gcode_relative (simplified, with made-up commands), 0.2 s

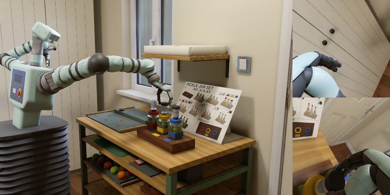R 490 -592 211, 0 0 -100, 28 -96 0, 39, tips 12 14 105, 20 66 105, 5 65 105. L 305 467 346, 0 -1 -100, -41 -91 1, 81, tips 13 10 103, 18 -89 104, 3 -90 105. Base. Camera -505 -1668 525, 62 76 -19, 77 -63 -1

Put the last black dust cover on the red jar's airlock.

T1 G91 G1 X0.0 Y0.0 Z0.0 A0.0 B0.0 C0.0 S44.8
T1 M100 (thumb) 0.0 -1.1 0.0
T1 M100 (index) 0.0 0.9 0.0
T1 M100 (middle) 0.0 1.4 0.0
